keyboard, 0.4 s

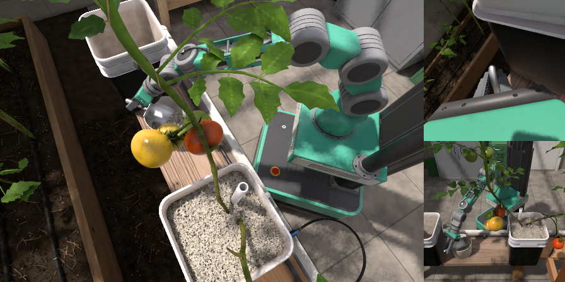R -279 738 493, -66 75 5, 28 18 94, 22. Camera 886, 2 91 42, 100 -3 0

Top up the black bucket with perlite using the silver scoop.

> a12 r17 s20 k2 q5 l6 x22
